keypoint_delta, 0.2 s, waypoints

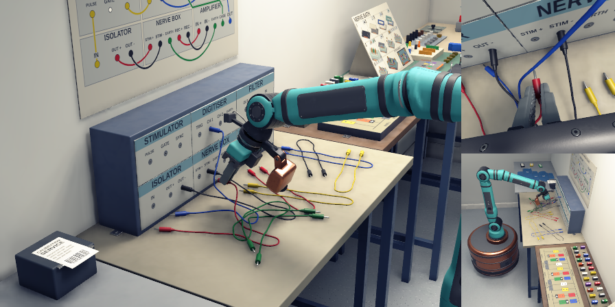R -22 685 1503, -46 87 19, 50 8 87, 10. Camera 760, -1 38 93, 100 2 0

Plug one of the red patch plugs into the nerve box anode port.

R473508523506500514498498496
